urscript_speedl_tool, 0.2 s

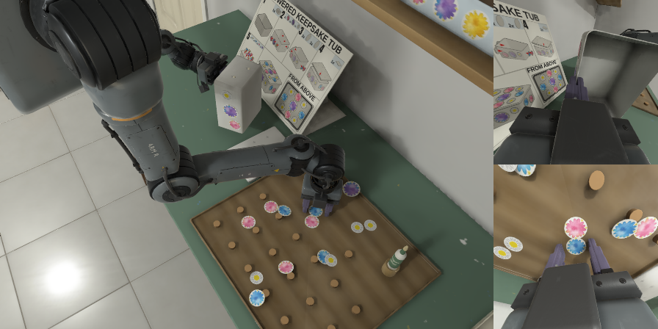R 177 906 515, 0 100 0, -98 0 22, 48. L -30 764 875, 85 0 -53, -53 0 -85, 2. Base. Camera 923, -1 81 59, 100 1 0

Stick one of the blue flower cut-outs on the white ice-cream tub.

speedl(in_tool([0.000, 0.000, 0.000, 0.00, 0.00, 0.00]), a=5) # right
rq_move(163) # right
speedl(in_tool([0.000, 0.000, 0.000, 0.00, 0.00, 0.00]), a=5) # left
rq_move(254) # left
set_base([0.000, 0.000, 0.00])
